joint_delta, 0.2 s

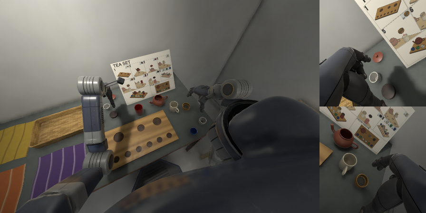R joints 98 21 -53 131 43 -106 -16, 327 -355 199, 0 0 -100, 100 0 0, 96, tips 15 -12 123, 24 105 124, 6 106 125, -10 40 67, -21 39 59. L joints -16 38 -6 92 -9 -94 18, 557 60 193, 0 0 -100, -100 0 0, 72, tips 15 12 123, 16 -105 124, 6 -44 78, -10 -40 71, -22 -39 63. Torso joints 584. Base. Head -25 56. Camera 96 -30 675, 50 -23 -83, -42 -91 0

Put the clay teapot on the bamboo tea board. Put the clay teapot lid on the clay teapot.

R496500498500496502504500t500500500i500500500m499500500r500500500l500500500 L501501500494501505500494t500493501i500507501m500500496r500499495l501500496
